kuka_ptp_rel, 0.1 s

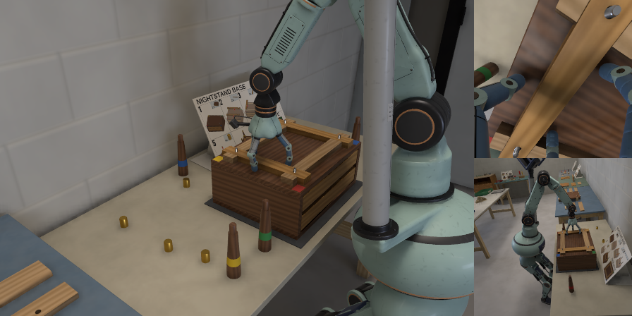R joints -23 17 126 -8 28 104, 333 153 179, 1 0 -100, 28 -96 0, 108, tips 0 -47 147, 61 33 146, -60 34 146. Torso joints 255. Base. Camera -499 819 752, 73 -50 -47, -57 -82 -1

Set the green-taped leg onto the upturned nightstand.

GRIP(114.4)
SET_thumb({thumb_x 0.0, thumb_y 4.1, thumb_z 1.0})
SET_index({index_x -5.2, index_y -2.2, index_z 1.4})
SET_middle({middle_x 4.7, middle_y -2.3, middle_z 1.4})
